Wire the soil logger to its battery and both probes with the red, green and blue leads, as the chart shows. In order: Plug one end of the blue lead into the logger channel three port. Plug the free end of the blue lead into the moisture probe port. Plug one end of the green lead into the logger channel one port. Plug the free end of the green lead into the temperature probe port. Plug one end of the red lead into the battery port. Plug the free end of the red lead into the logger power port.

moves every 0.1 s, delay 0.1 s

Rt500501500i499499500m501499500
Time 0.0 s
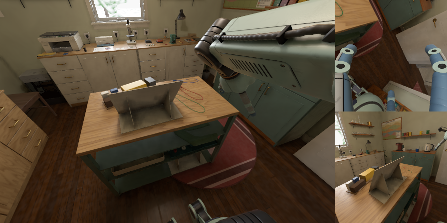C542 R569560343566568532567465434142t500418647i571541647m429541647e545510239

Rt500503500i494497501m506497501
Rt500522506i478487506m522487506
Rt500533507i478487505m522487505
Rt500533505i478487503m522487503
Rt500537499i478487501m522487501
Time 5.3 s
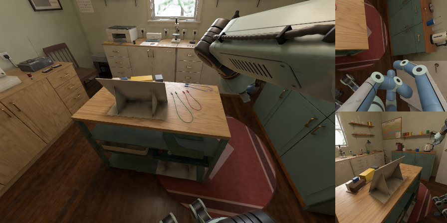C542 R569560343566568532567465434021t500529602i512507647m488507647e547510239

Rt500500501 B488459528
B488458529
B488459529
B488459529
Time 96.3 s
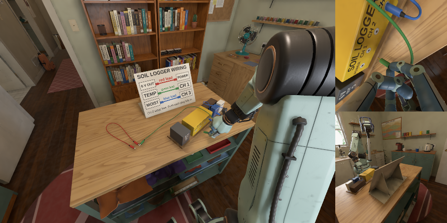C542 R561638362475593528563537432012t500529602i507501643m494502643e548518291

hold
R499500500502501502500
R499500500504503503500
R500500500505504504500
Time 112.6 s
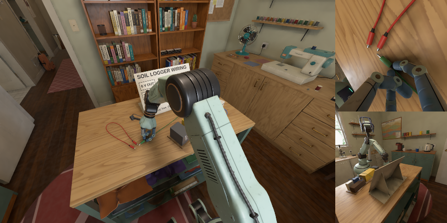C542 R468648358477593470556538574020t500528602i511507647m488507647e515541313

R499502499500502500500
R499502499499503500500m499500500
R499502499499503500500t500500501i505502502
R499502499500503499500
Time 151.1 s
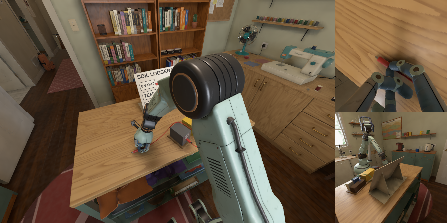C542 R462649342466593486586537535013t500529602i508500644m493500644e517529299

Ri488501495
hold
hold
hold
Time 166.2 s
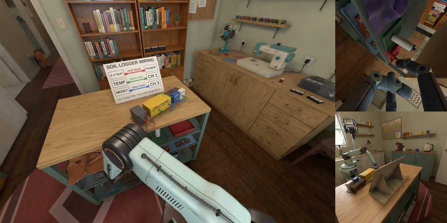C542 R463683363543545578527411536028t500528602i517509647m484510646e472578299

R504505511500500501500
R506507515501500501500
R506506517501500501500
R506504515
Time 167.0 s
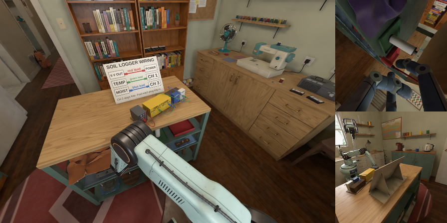C542 R467686372543545578529411535028t500528602i517509647m484510646e475581305

hold
hold
Ri485492495m515491494
Ri482490491m517490491
Ri483490490m517490491
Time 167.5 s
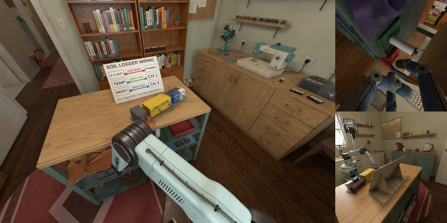C542 R467686373543545579529411535018t500528602i511506645m490506644e475581305

Ri482491487m517491489
Ri481493487m518494487
Ri482496488m517496488
Ri482498489m516499490
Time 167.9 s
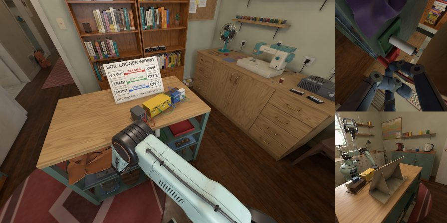C542 R467686373543545579529411535012t500528602i508499642m494498641e475581305

Rm515500492
Rt500500499
hold
hold
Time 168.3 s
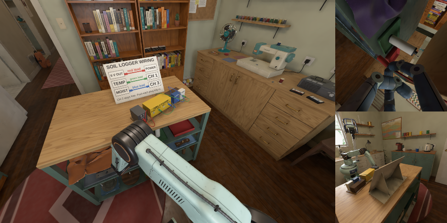C542 R467686373543545579529411535012t500528602i508499642m494498640e475581305

Ri511506501m488507503
Ri509505499m489506501
Rt500500501i509505499
Ri510507503m489508503
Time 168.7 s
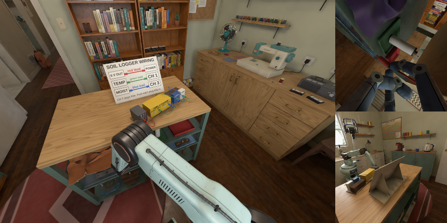C542 R467686373543545579529411535021t500528601i514503641m486502641e475581305

Ri504506505m496506505
Ri500504504m499505504
Ri497502503m503502503
Rt500500499
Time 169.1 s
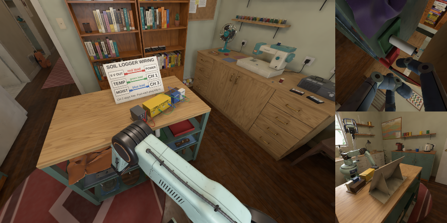C542 R467686373543545579529411535031t500528602i519509645m481509646e475581305

hold
Rt500500499
hold
hold
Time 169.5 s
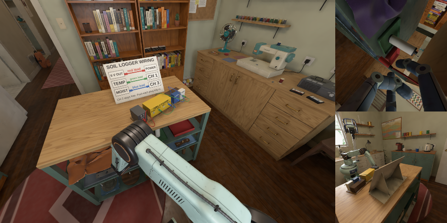C542 R467686373543545579529411535029t500528601i517510647m483509647e475581305

Rt500500501
hold
Rt500500501
hold
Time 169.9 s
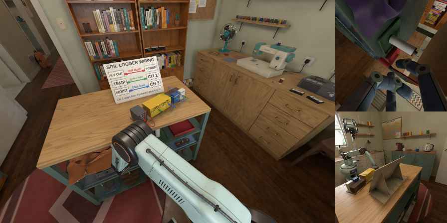C542 R467686373543545579529411535029t500528602i517509647m483509647e475581305

hold
hold
hold
hold
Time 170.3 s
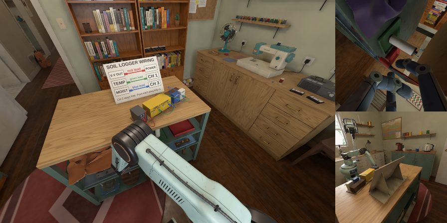C542 R467686373543545579529411535029t500528602i517509647m483509647e475581305

hold
hold
hold
hold
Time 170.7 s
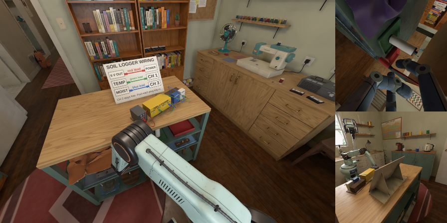C542 R467686373543545579529411535028t500528602i517509647m483509647e475581305

R503503502
R505505503
hold
hold
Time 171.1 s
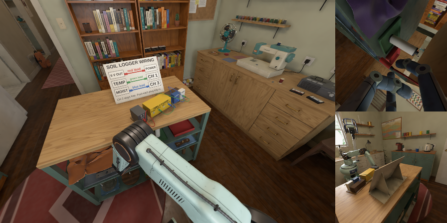C542 R468688373543545578529411535029t500528602i517509647m483509647e475582306

R500500500
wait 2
Ri485492494m515492494
Ri483490491m518490490
Ri483490490m518490490
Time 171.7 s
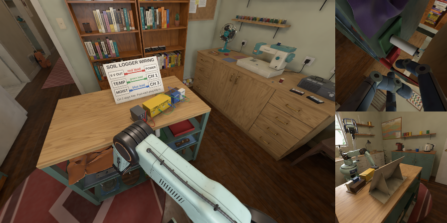C542 R468688374543545579529411535019t500528602i510506644m489506645e475582306

Ri483491488m518491487
Ri481493487m520494487
Ri481496487m519497487
Ri482498488m519499488
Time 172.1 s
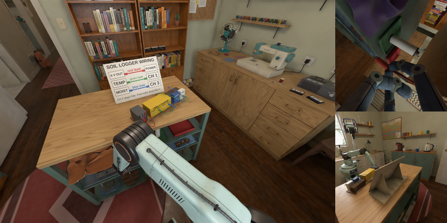C542 R468688374543545579529411535014t500528602i508499641m492498641e475582306

Ri482498489
Rt500500499
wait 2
R502498495499502500500
R505497489497504501500
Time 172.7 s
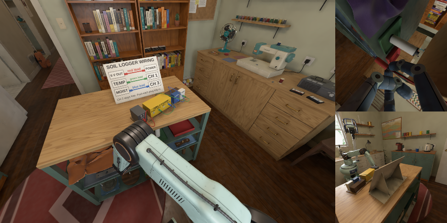C542 R469688373543545578529411535013t500528601i508499641m492498641e475581305

R508495484496505502500
R510494480494506503500
R512491475492509504500
R514489472491511505500
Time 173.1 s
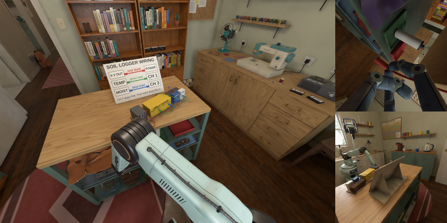C542 R472686365547552571535415539013t500528601i508499641m492498641e477573303

R515487471491513506500
R516485472490514507500
R515484474490514507500
R515484477491514508500
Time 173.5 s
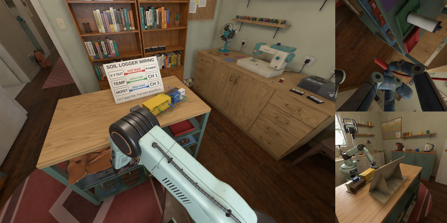C542 R479680352553566554551425542013t500528601i508499641m492498641e482560301

R515483480491514508500
R514482483491514508500
R512482487492514509500
R512482489493515510500
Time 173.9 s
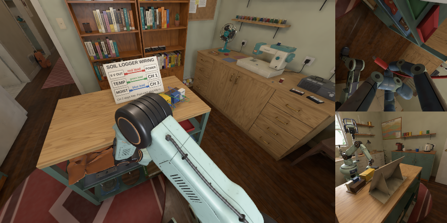C542 R485673344553578534567437539013t500528601i508499641m492498641e491547300

R512481492493515510500
R510481496494514510500
R510481499495514510500
R509481501495514510500
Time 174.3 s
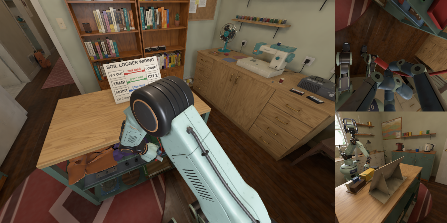C542 R490665340545588517583452528013t500528601i508499641m492498641e502537299

R508481503496514510500
R508482505497514510500
R505489504498509506500
hold
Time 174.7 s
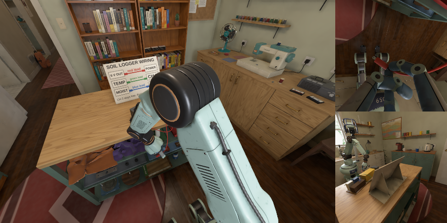C542 R493657341533594504593467513013t500528601i508499641m492498641e510532298

hold
hold
hold
hold
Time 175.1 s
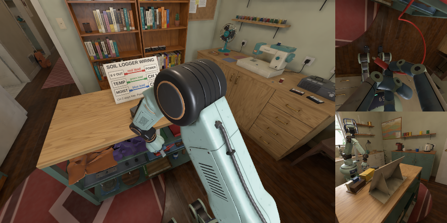C542 R493657341533594503594467512013t500528601i508499641m492498641e510532298

hold
hold
hold
hold
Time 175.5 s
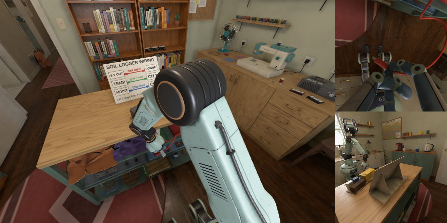C542 R493657341533594503594467512013t500528601i508499641m492498641e510532298

hold
hold
hold
hold
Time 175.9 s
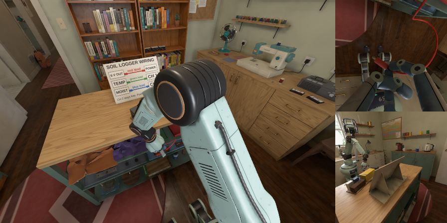C542 R493657341533594503594467512013t500528601i508499641m492498641e510532298

hold
hold
hold
hold
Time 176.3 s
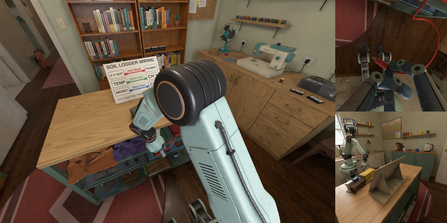C542 R493657341533594503594467512013t500528601i508499641m492498641e510532298

hold
hold
hold
hold
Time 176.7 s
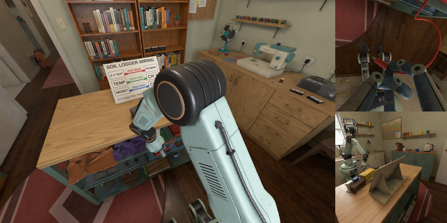C542 R493657341533594503594467512013t500528601i508499641m492498641e510532298

R503492505499506504500
R505485510499512508500
R506482514499514510500
R504482517500514511500
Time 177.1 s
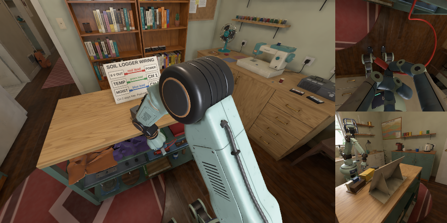C542 R494653344526597499597474502013t500528601i508499641m492498641e515529297

R503483519501514510500
R503485520501514510500
R502486523501514510500
R501487526502514510500
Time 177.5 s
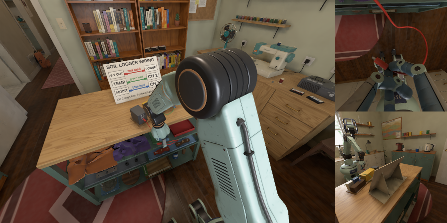C542 R495646352510599496598490481013t500528601i508499641m492498641e521526298

R499489527503514509500
R498490528504514509500
R498491530504514509500
R497493532505514509500
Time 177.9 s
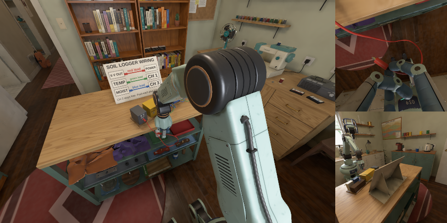C542 R494640366493600501590506458013t500528601i508499641m492498641e524527300

R496496534505514508500
R494497535506514508500
R494499533506513507500
R494501531506512506500
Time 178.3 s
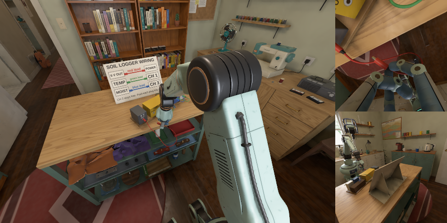C542 R492639380484598510580519443013t500528601i508499641m492498641e525530305

R494502528505510505500
R494503523505508504500
R496503517504505503500
R497502511503504502500
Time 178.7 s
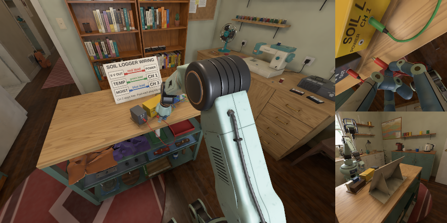C542 R489640391479596519570528434013t500528601i508499641m492498641e524534309

R498501506
hold
R500500500
hold
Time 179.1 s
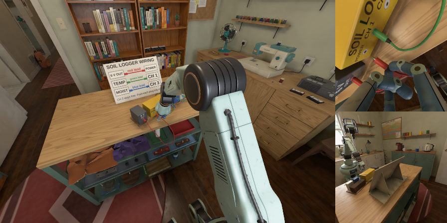C542 R489640394479595521568530433013t500528601i508499641m492498641e524534310

hold
R496501504
R492502508
R491502508
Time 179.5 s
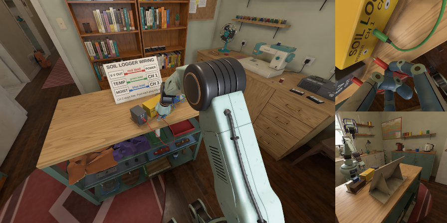C542 R488640395479595522568530433013t500528601i508499641m492498641e523536311

R493501506
R496500504
R497500503
R498500502
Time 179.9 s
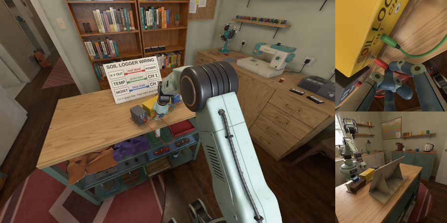C542 R485641397479595521568530433013t500528601i508499641m492499641e522538313

hold
hold
hold
R500498501501500501500
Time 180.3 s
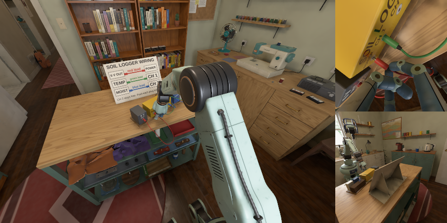C542 R485641397479595521568530433013t500528601i508499641m492499641e522538313

R499497502502500502500
R498497503502500503500
R497497504502500503500
R496497505503500503500
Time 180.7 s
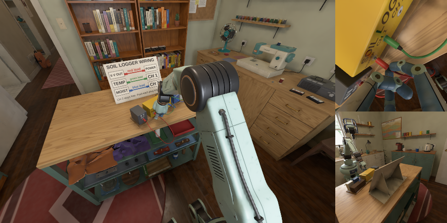C542 R484640398476594523567534434013t500528601i508500641m492500641e523537312

R495497505503500502500
R495497505503500502500
R494498506502500502500
R494498506502500502500
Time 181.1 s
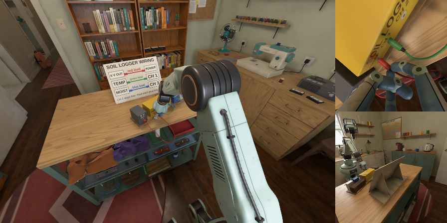C542 R483639399473592527566538435015t500528601i508504642m492504642e523536312

R494498506
hold
hold
R498501502
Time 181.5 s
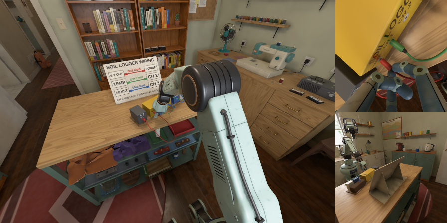C542 R482638400472592528565539435016t500528601i508506642m492506642e523537312

R500502500500500500500
R501503499
R501503498499500499500
R501502499
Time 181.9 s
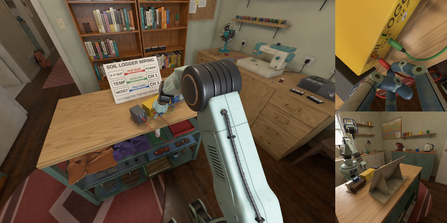C542 R483639399472592527565539435014t500528601i508503642m492503642e523536312

hold
hold
hold
R499502500
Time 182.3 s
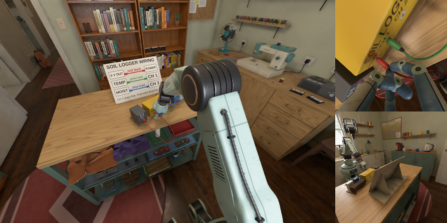C542 R483639399473592527566538435013t500528601i508501641m492501641e523536312

R498504500
R498503501
R497501503
R497500504
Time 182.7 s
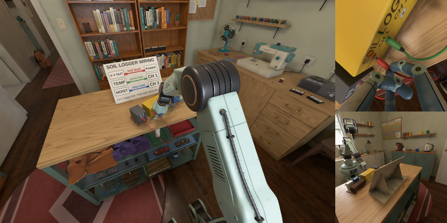C542 R483640399473592527566538435013t500528601i508502641m492501641e523537312

R496499504
R495499505
R495499505
R496499504
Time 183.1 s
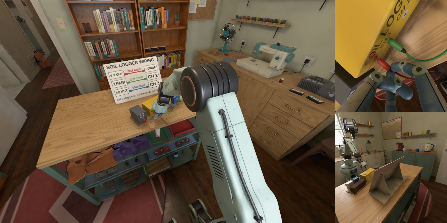C542 R482640400473593527566538435014t500528601i508503641m492503642e522538313

hold
hold
hold
R500500501
R501500499
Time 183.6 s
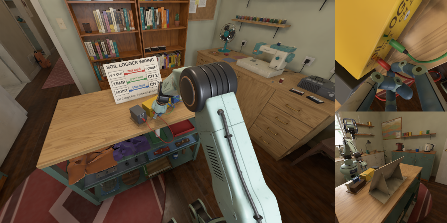C542 R482640400473592527566538435014t500528601i508503641m493503642e522538313

R502500498
R503500498
hold
R501499499
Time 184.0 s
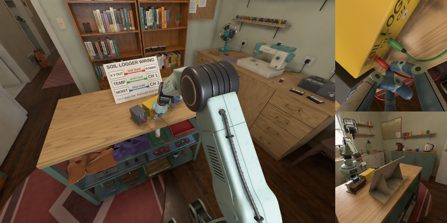C542 R483640399473592527566538435013t500528601i508500641m493500641e523537312

hold
hold
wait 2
Ri511506501m489506501
Ri509505499m491505499
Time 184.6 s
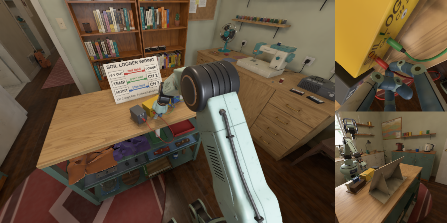C542 R483640399473592527566538435013t500528601i508500641m493500641e523537312

Ri509506499m491506499
Rt500500501i510508503m489507503
Ri504505505m496505505
Ri499503504m501503504
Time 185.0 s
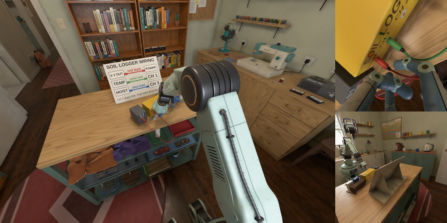C542 R483640399473592527566538435030t500528602i519507641m481507642e523537312

Ri497501504m503501504
hold
hold
Rm501500500
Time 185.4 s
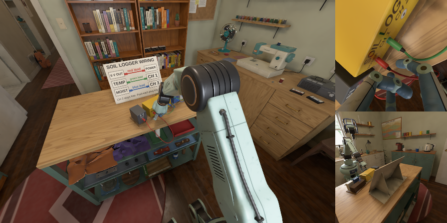C542 R483640399473592527566538435029t500528602i517509646m482509647e523537312

hold
hold
R501492499
R503482497
R508472491
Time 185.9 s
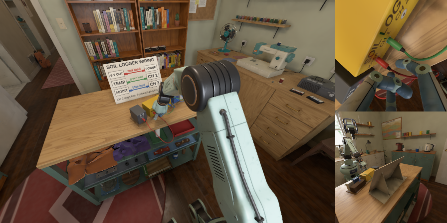C542 R483638399473592527566538435028t500528602i517509647m483509646e524535310

R513466487
R518462481
R521461478
R521464478
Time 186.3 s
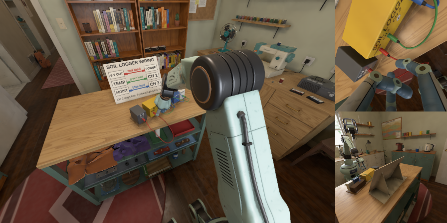C542 R489623392473592527565539435028t500528602i517509647m483509646e529525299

R519468480
R515476485
R509484490
R504492496
